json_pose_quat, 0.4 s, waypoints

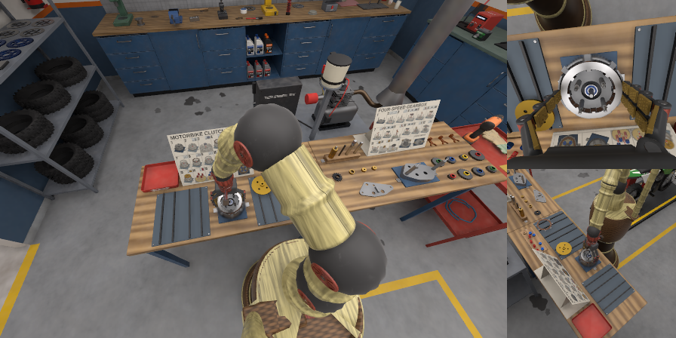R 442 219 74, 1 0 -100, 6 100 0, 121. Base. Camera 47 181 925, 55 -11 -83, -20 -98 0
{"arm": {"position": [0.442, 0.219, 0.074], "rotation": [0.003, 0.032, 0.999, 0.002], "gripper": 0.121}, "base": [0.000, 0.000, 0.000]}

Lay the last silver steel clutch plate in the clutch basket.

{"arm": {"position": [0.442, 0.218, 0.074], "gripper": 0.132}}
